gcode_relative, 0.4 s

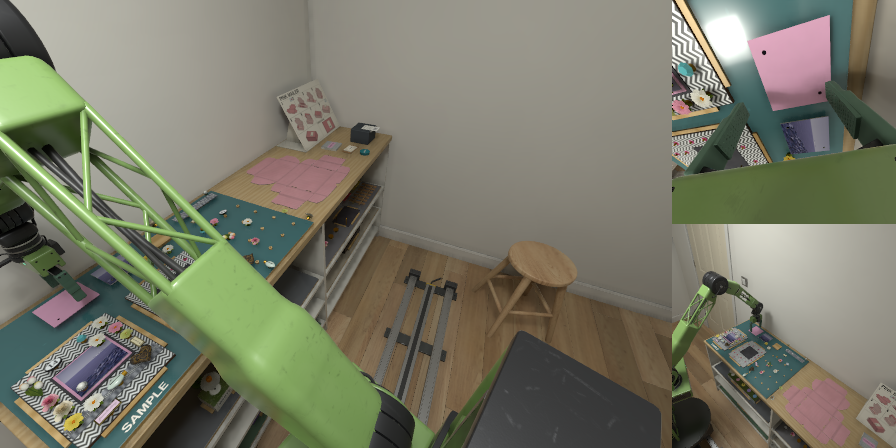R 830 248 75, -5 -2 -100, 95 29 -5, 104. Base. Camera -2 131 671, 52 -58 -63, -74 -67 0

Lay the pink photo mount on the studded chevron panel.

G91 G1 X11.5 Y17.5 Z-7.3 A-0.3 B0.4 C0.0 S104.0
